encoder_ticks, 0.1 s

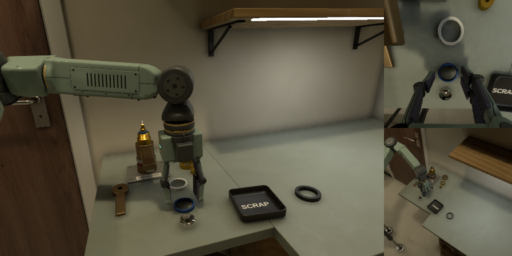R joints -31 107 85 125 73 84 -108, 545 -214 36, 0 0 -100, 25 -97 0, 57. Torso joints 581. Camera 86 -233 339, 95 -1 -31, -3 -100 -4
1697,3269,3016,3474,2880,3006,814,57,581

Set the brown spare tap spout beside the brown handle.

1673,3300,2949,3436,2815,3052,856,44,581
